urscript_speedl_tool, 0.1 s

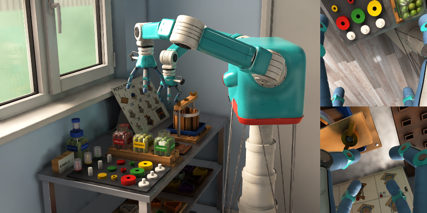R 37 524 2000, 0 100 0, -100 0 -1, 51, tips 0 -30 122, 34 0 123, 0 34 123, -33 0 123. L -58 363 1611, 0 100 0, 5 0 100, 126, tips 0 73 123, 73 0 123, 0 -73 123, -73 0 123. Base. Camera 732, 0 27 96, 100 1 0

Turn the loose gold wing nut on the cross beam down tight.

speedl(in_tool([-0.007, -0.060, 0.001, -0.01, -0.03, -0.13]), a=5) # right
rq_move(151) # right
set_thumb([0.000, 0.000, 0.000]) # right
set_index([0.000, 0.000, 0.000]) # right
set_middle([0.000, 0.000, 0.000]) # right
set_ring([0.000, 0.000, 0.000]) # right
speedl(in_tool([0.000, 0.000, 0.000, 0.00, 0.00, 0.00]), a=5) # left
rq_move(0) # left
set_thumb([0.000, 0.000, 0.000]) # left
set_index([0.000, 0.000, 0.000]) # left
set_middle([0.000, 0.000, 0.000]) # left
set_ring([0.000, 0.000, 0.000]) # left
set_base([0.000, 0.000, 0.00])
